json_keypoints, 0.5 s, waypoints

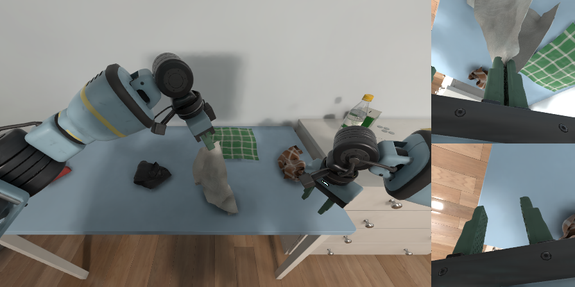R 439 -280 912, 0 0 -100, 86 51 0, 41. L 541 18 1042, 11 -32 -94, 93 38 -2, 2. Base. Head 0 40. Camera 191 0 1339, 77 0 -64, 0 -100 0
{"right": {"points": [439.6, -280.2, 1031.9, 413.0, -295.8, 911.9, 465.8, -264.6, 911.9]}, "left": {"points": [527.5, 56.2, 1154.6, 550.8, 21.8, 1041.4, 530.5, 13.5, 1041.9]}, "base": [0.0, 0.0, 0.000], "head": [0.001, 0.698]}

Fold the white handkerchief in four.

{"right": {"points": [439.5, -280.4, 1031.8, 412.9, -296.0, 911.8, 465.8, -264.8, 911.8]}, "left": {"points": [553.1, 64.3, 1218.4, 567.3, 4.0, 1115.2, 547.2, 1.9, 1115.6]}}
